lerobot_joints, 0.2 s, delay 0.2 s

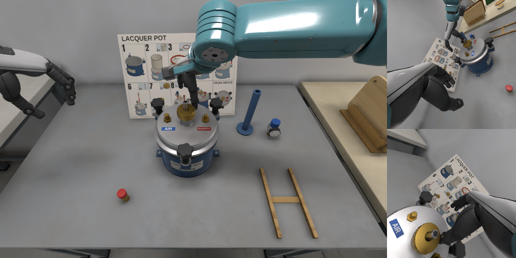R joints 115 17 -100 96 68 -65 68, 561 13 968, 0 0 -100, 94 34 0, 80, tips 13 4 126, 21 99 126, 4 99 125. L joints 103 79 -71 120 102 -70 -1, 450 287 1032, 0 0 -100, -71 70 0, 42, tips 15 -18 125, 21 -75 125, 4 -75 125. Torso joints 230. Base. Head 0 50. Camera 179 -1 1279, 64 0 -77, 0 -100 0
{"right_j1.pos": 114.9, "right_j2.pos": 17.0, "right_j3.pos": -100.0, "right_j4.pos": 96.4, "right_j5.pos": 68.1, "right_j6.pos": -65.0, "right_j7.pos": 67.5, "right_grip.pos": 83, "right_thumb_x.pos": 12.7, "right_thumb_y.pos": 4.4, "right_thumb_z.pos": 125.5, "right_index_x.pos": 21.1, "right_index_y.pos": 98.9, "right_index_z.pos": 125.6, "right_middle_x.pos": 4.0, "right_middle_y.pos": 99.3, "right_middle_z.pos": 125.4, "left_j1.pos": 103.0, "left_j2.pos": 79.2, "left_j3.pos": -71.2, "left_j4.pos": 120.4, "left_j5.pos": 102.2, "left_j6.pos": -70.3, "left_j7.pos": -1.4, "left_grip.pos": 44, "left_thumb_x.pos": 15.3, "left_thumb_y.pos": -18.2, "left_thumb_z.pos": 124.6, "left_index_x.pos": 21.4, "left_index_y.pos": -75.1, "left_index_z.pos": 125.3, "left_middle_x.pos": 3.9, "left_middle_y.pos": -75.3, "left_middle_z.pos": 125.1, "t1.pos": 229.5, "forward.pos": 0.0, "left.pos": 0.0, "turn_left.pos": 0.0, "pan.pos": -0.1, "tilt.pos": 50.0}

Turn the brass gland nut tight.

{"right_j1.pos": 114.9, "right_j2.pos": 12.6, "right_j3.pos": -98.8, "right_j4.pos": 98.6, "right_j5.pos": 66.8, "right_j6.pos": -68.4, "right_j7.pos": 73.4, "right_grip.pos": 98, "right_thumb_x.pos": 13.7, "right_thumb_y.pos": -10.1, "right_thumb_z.pos": 123.2, "right_index_x.pos": 21.1, "right_index_y.pos": 98.8, "right_index_z.pos": 125.6, "right_middle_x.pos": 4.0, "right_middle_y.pos": 99.5, "right_middle_z.pos": 125.4, "left_j1.pos": 102.9, "left_j2.pos": 79.1, "left_j3.pos": -71.3, "left_j4.pos": 120.2, "left_j5.pos": 102.2, "left_j6.pos": -70.3, "left_j7.pos": -1.6, "left_grip.pos": 44, "left_thumb_x.pos": 15.2, "left_thumb_y.pos": -18.3, "left_thumb_z.pos": 124.5, "left_index_x.pos": 21.8, "left_index_y.pos": -75.6, "left_index_z.pos": 125.3, "left_middle_x.pos": 3.5, "left_middle_y.pos": -75.5, "left_middle_z.pos": 125.1, "t1.pos": 229.6, "forward.pos": -0.2, "left.pos": 0.0, "turn_left.pos": 0.0, "pan.pos": -0.1, "tilt.pos": 50.0}
